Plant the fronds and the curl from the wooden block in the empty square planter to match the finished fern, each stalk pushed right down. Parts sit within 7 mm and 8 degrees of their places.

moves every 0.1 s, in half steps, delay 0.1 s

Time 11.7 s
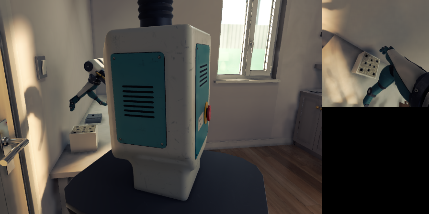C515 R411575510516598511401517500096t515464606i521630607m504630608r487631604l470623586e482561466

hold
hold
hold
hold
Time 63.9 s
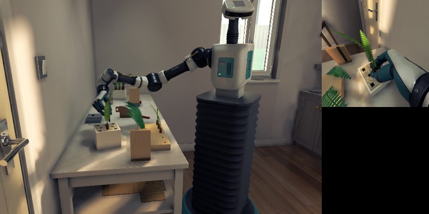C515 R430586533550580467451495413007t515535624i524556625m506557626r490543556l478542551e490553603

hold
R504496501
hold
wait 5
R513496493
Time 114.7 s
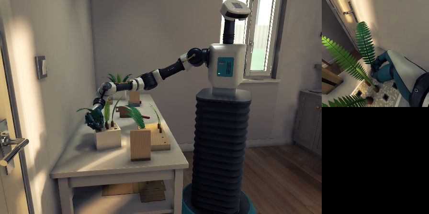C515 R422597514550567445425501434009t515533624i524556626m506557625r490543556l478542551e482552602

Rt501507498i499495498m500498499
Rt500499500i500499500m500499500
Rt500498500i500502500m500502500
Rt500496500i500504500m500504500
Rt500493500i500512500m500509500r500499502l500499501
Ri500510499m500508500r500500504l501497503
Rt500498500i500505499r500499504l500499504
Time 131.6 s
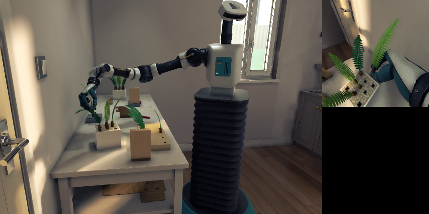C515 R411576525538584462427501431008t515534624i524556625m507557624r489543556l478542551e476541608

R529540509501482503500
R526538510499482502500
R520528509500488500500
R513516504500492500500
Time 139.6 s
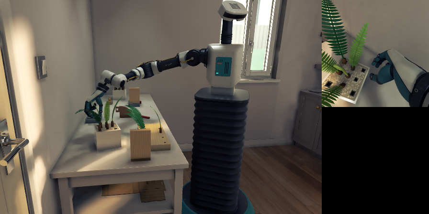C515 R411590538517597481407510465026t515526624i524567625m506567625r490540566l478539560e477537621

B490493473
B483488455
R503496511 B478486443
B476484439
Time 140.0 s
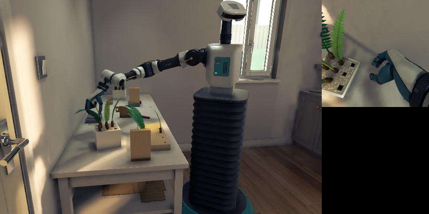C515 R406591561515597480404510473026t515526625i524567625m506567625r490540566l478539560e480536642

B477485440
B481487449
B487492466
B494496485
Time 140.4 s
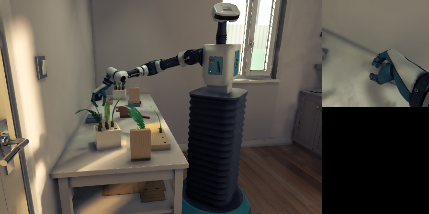C515 R402590604512597477401510489026t515526625i524567625m506567625r490540566l478539560e487536668

hold
R500498494502500501500
hold
hold
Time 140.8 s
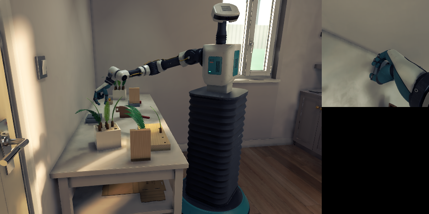C515 R402590606511597477401509490026t515526625i524567625m506567625r490540566l478539560e488537669

hold
hold
hold
hold
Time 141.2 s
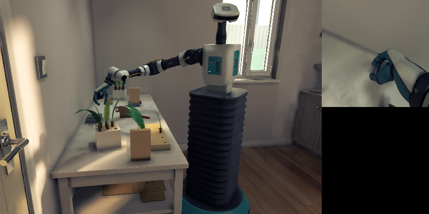C515 R402590607511597477401509490026t515526625i524567625m506567625r490540566l478539560e488537669

R520508483496500501500
R538522466491498501500
R561540446485498500500
R575548436484498499500
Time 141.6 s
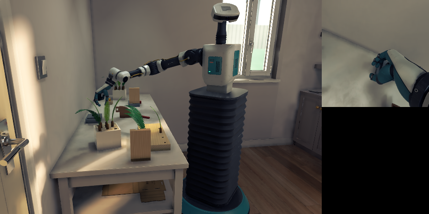C515 R406593602511596474401509489026t515526624i524567625m506567625r490540566l478539560e489537670

R587552431479498500500
R591548430477498499500
R598544435475498500500
R602538438473498500500
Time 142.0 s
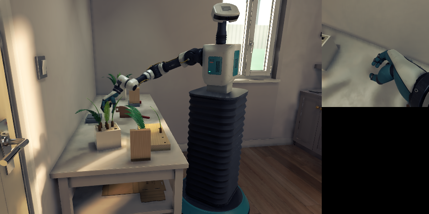C515 R422603589512592462401508487026t515526625i524567625m506567625r490540566l478539560e495548673

R606532443469498499500
R609526447467500498500
R611516454468500496500
R617508455468502494500
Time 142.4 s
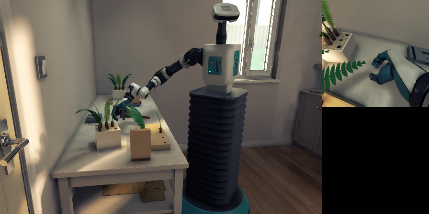C515 R442609578512582444401505486026t515526625i524567625m506567625r490540566l478539560e507559676

R616498457470502495500
R614492459470502497500
R598486464473500498500
R574484471477498499500
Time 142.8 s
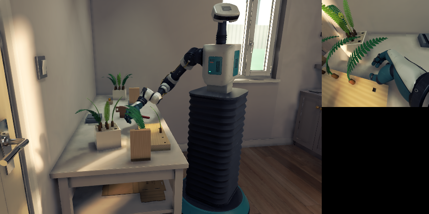C515 R464609569513569429401505486026t515526625i524567625m506567625r490540566l478539560e525572677

R548486480483498501500
R527492488
R513494493496500501500
hold
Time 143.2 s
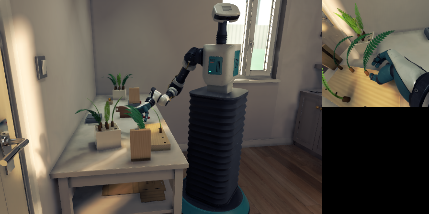C515 R472606566514562423401503485026t515526625i524567625m506567625r490540566l478539560e532576676

hold
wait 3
R499500496
hold
R499500496
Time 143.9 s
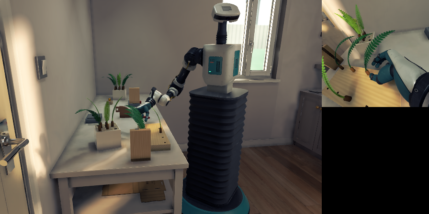C515 R472606566514561422401503485026t515526625i524567625m506567625r490540566l478539560e532577675

hold
hold
hold
R501498498
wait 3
R504508487
R506518475
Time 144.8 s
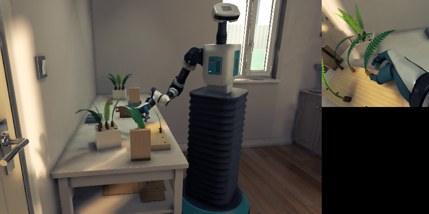C515 R472607565514561422401503485026t515526625i524567625m506567625r490540566l478539560e533578674

R510526463
R508526461503498499500
R506522466
R504518474
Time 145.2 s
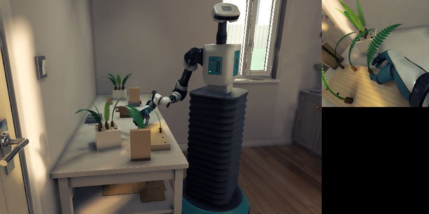C515 R474612559514562423401504485026t515526625i524567625m506567625r490540566l478539560e540586663

R505512483
R504506489
hold
R501498496
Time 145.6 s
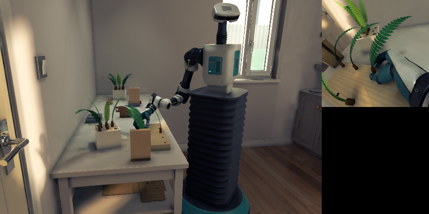C515 R474614556515562423401504484026t515526625i524567625m506567625r490540566l478539560e543589659

hold
Rt500506500i500495500m500496501
hold
Rt500505500i500495500m500495500
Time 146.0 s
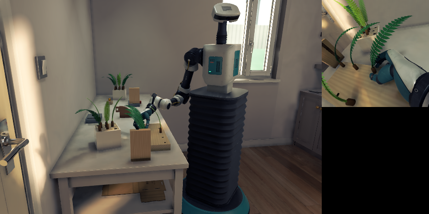C515 R474614556515562423401504484021t515529625i524564625m506565626r490540566l478539560e543589659

Rt500505500i500495500m500494500
Rt500505500i500495500m500494500
Rt500505500i500495500m500494500
Rt500503499i499498499m500498499
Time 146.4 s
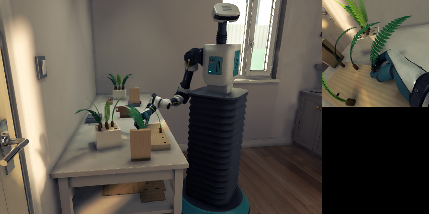C515 R474614556515562423401504484010t515534625i524559626m506559626r490540566l478539560e543589659

Rt501509497i499497499m500497498r500501499l501501498
Rt501514495i498495498m499495497r500500497
Rt502515495i499493498m499493497l501500497
Rt501515495i499492497m499492497r500500497l501500497
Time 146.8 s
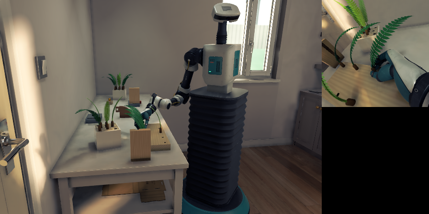C515 R474614556515562423401504484008t515535624i524559626m506559626r490540564l479540558e543589659

Rr500500497
Rr500500497l500500498
Rr500500497l500500498
hold
R503496499r500501497l500501498
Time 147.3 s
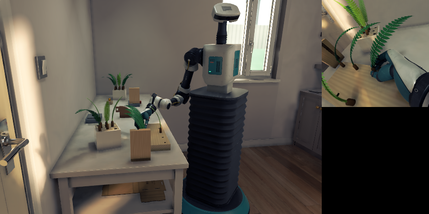C515 R474614556515562423401504484008t515535624i524558625m506558626r490540559l479540554e543589659

R503490499
R501480498
R501468498t502515495r500501499l500501498
R501462498
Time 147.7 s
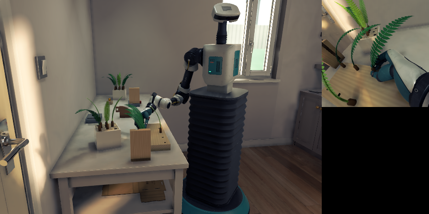C515 R474611556515562423401504484008t515535624i524558625m506558626r490541557l478541552e541588660

R503458499
R501460498r499501499
R501468498
R501480498
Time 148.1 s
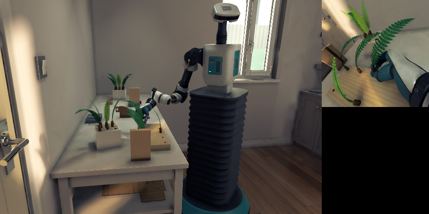C515 R474604556515562423401504484008t515535624i524558625m506558625r490542556l478541551e538587662

R503488499500498500500
hold
hold
hold
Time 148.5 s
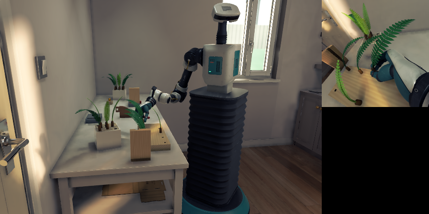C515 R474603556515562423401504484007t515535624i524558625m506557625r490542556l478541551e537586662

R501474504504502499500
R498448512513502500500
R488424524523504501500
R476418530533504502500
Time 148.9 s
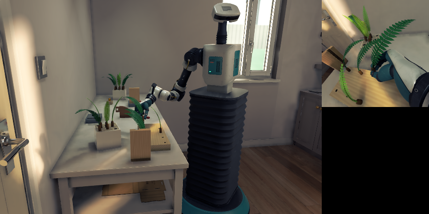C515 R473596558515567427401505485007t515535624i524558625m506557625r490542556l478541551e530582666

R453416529539506504500
R433424521538504506500
R413434510532502504500
R402446505527500502500
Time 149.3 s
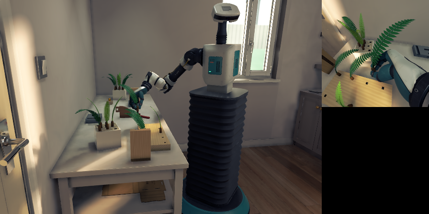C515 R461582564511583445401506489007t515535624i524558625m506557625r490542556l478541551e505565668

R395462494515496499500
R392478483504494493500
R393490468495490490500
R394498456486486491500
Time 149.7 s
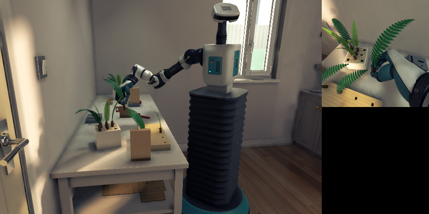C515 R441578562516585450402510486007t515535624i524558625m506557625r490542556l478541551e495561657

R398506444478482495500
R404514438473482498500
R414522433474482502500
R424530428474484509500
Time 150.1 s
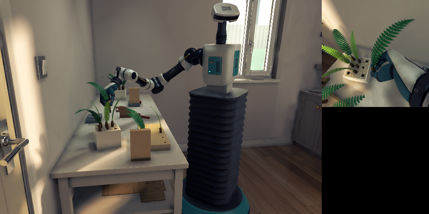C515 R422580551526576441405511472007t515535624i524558625m506557625r490542556l478541551e492566638

R444530432477488512500
R464528442484492512500
R481518460491494508500
R493512477496498507500
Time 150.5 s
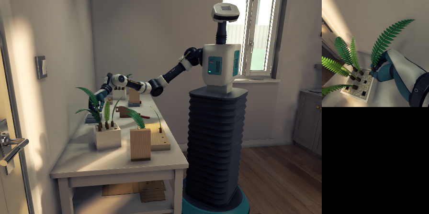C515 R413585539526571434407502464007t515535624i524558625m506557625r490542556l478541551e491566623

hold
R503502497499500502500
hold
hold
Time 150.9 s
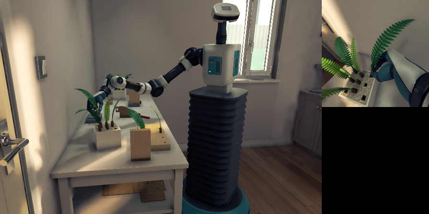C515 R413586538526571434407500464007t515535624i524558625m506557625r490542556l478541551e491566621

hold
hold
R504494501
R505492504t500515495i498492497m501494497r500501499
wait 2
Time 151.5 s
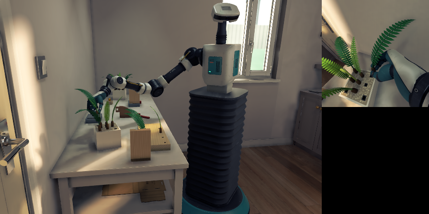C515 R413586538525571434407500464007t515535624i524558625m506558625r490543556l478541551e491566622

hold
hold
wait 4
R507498492503502499500t502515495
R510498480504504499500
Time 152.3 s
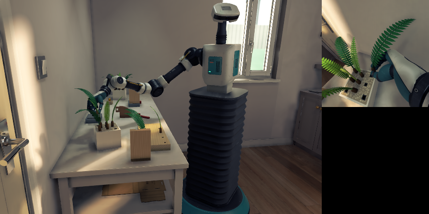C515 R413586538525571434407500464007t514535624i524558625m507558625r490543556l478541551e492566621

R515502473507508498500
R515506473509510497500
R510510480
R507510490
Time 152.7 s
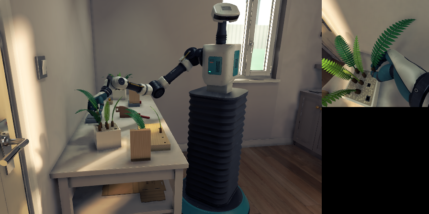C515 R415587533524573436405503469008t515535624i524558625m507558625r490543556l478541551e494568615

R504512499
R504512501
R502512501
R503508499
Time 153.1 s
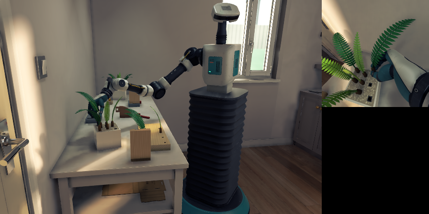C515 R415590533524574437405504469008t515535624i524558625m507558625r490543556l478541551e495569614

R504506499
R504504499
R504502501
hold
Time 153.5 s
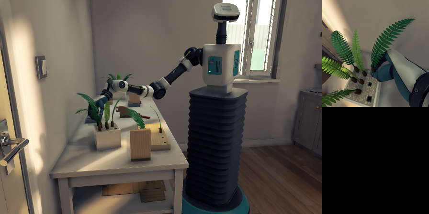C515 R415592533524574437405504469008t515535624i524558625m507558625r490543556l478541551e495569614

hold
R502504501t503515495m499493497
R502514501
R504520501
